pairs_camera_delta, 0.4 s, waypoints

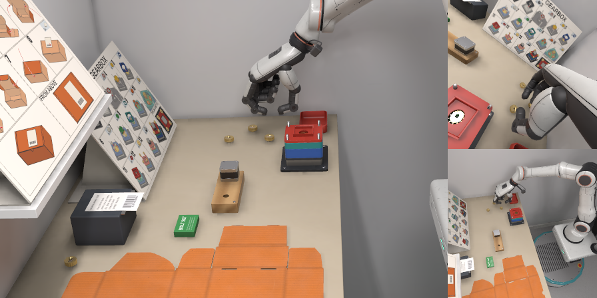R 128 -89 1955, 8 90 44, -99 2 13, 12, tips 25 42 154, 25 89 155, 9 62 104, -14 57 93, -30 56 84. Base. Camera 1677, -9 -89 -44

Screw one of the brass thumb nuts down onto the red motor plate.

position x=-11 y=+14 z=+32 rotation rx=+0.8 ry=-0.2 rz=+0.7 grip=+2 thumb thumb_x=+0 thumb_y=-1 thumb_z=+1 index index_x=-1 index_y=+3 index_z=+1 middle middle_x=+0 middle_y=+0 middle_z=+0 ring ring_x=+0 ring_y=+0 ring_z=+1 little little_x=+0 little_y=+0 little_z=+1 | base forward=+0 left=+0 turn_left=+0.0
